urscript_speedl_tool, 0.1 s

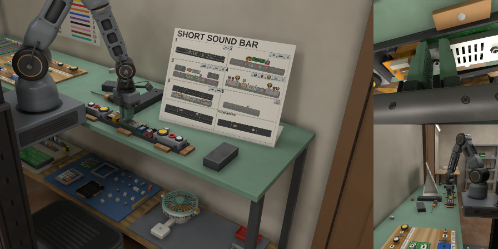R -203 652 1307, 0 100 0, 75 0 -66, 12. Base. Camera 695, 2 46 89, 100 -4 0

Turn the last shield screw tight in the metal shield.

speedl(in_tool([0.006, 0.003, 0.000, 0.01, 0.00, -0.04]), a=5)
rq_move(230)
set_base([0.000, 0.000, 0.00])
